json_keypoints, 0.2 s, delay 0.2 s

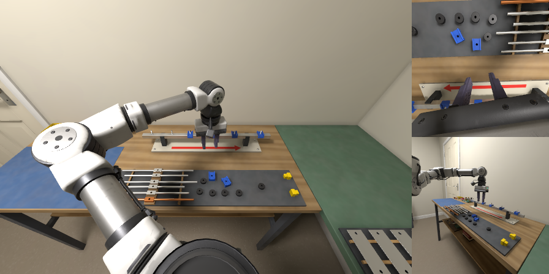R 685 -15 939, 0 0 -100, -20 98 0, 38. Base. Head 0 42. Camera 254 0 1368, 74 0 -67, 0 -100 0
{"arm": {"points": [684.1, -15.5, 1058.5, 690.2, -44.0, 938.6, 678.9, 13.0, 938.5]}, "base": [0.0, 0.0, 0.000], "head": [0.002, 0.731]}

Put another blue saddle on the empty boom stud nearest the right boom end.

{"arm": {"points": [601.4, -74.9, 1017.6, 610.6, -103.1, 897.7, 591.0, -48.5, 897.4]}}
